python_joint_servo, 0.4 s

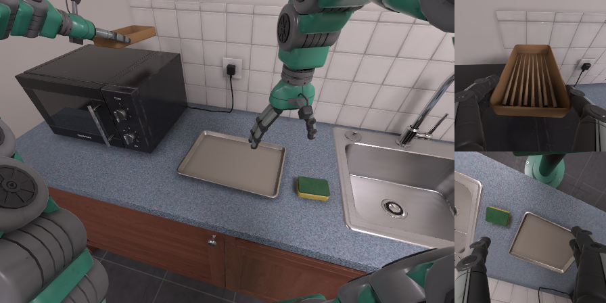R joints -3 -2 2 23 -4 31 -87, 414 -214 251, 0 0 -100, 0 100 0, 126, tips 0 -75 146, 12 74 147, -12 74 147. L joints -11 11 17 10 20 19 34, 854 238 376, 77 -46 -45, -52 -86 -1, 103, tips 0 62 146, 12 -58 147, -12 -60 147. Camera 32 -13 587, 72 -12 -68, -16 -99 0
right.servo_j([-0.048, -0.028, 0.034, 0.400, -0.068, 0.542, -1.521])
right.gripper.move(0.126)
right.move_thumb(0.000, -0.075, 0.146)
right.move_index(0.012, 0.074, 0.147)
right.move_middle(-0.012, 0.074, 0.147)
left.servo_j([-0.194, 0.184, 0.294, 0.177, 0.343, 0.336, 0.595])
left.gripper.move(0.103)
left.move_thumb(0.000, 0.062, 0.146)
left.move_index(0.012, -0.058, 0.147)
left.move_middle(-0.012, -0.060, 0.147)

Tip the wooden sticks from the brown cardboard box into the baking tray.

left.servo_j([-0.217, 0.099, 0.314, 0.288, 0.322, 0.277, 0.474])
left.gripper.move(0.088)
left.move_thumb(0.000, 0.053, 0.147)
left.move_index(0.012, -0.052, 0.148)
left.move_middle(-0.012, -0.051, 0.148)
